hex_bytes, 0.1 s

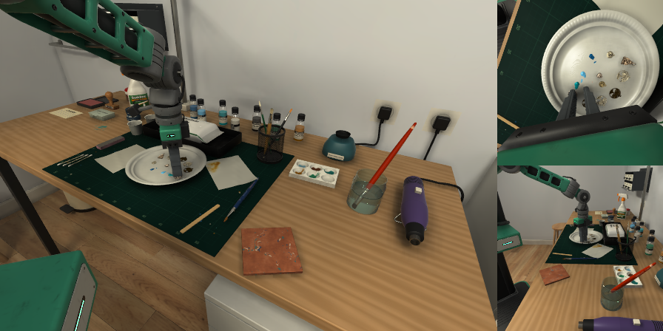R -191 385 583, 0 100 0, -28 0 96, 18. Camera 405, 1 53 85, 100 -2 0

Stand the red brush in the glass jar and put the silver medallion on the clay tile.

802839800800800800D55
